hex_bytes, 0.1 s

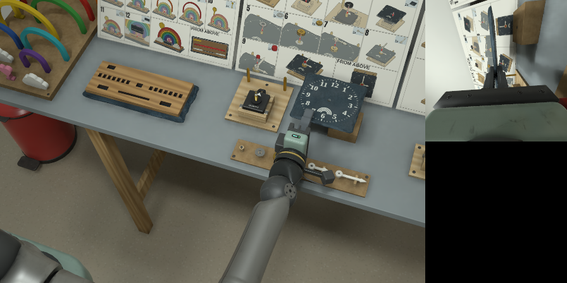R 124 1053 729, 37 7 93, -3 100 -7, 6. Camera 1150, -8 84 54, 100 9 0

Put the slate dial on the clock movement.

6F77EF7DD8298077F6FFF
